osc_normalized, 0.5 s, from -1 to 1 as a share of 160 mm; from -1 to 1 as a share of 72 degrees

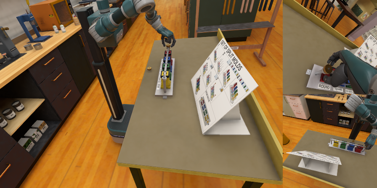R 445 74 986, -1 0 -100, 99 -17 -1, 41, tips 14 19 124, 24 74 125, 6 74 125, -10 41 63, -22 39 56. Base. Camera 592 -1074 1481, -27 73 -62, 96 23 -14

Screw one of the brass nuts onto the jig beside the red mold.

[-0.001, -0.007, -0.003, -0.001, 0.003, 0.715, 0.15, 0.000, 0.000, 0.000, 0.000, 0.000, 0.000, 0.000, 0.000, 0.000, 0.001, -0.005, 0.012, -0.003, 0.000, 0.010, 0.000, 0.000, 0.000]
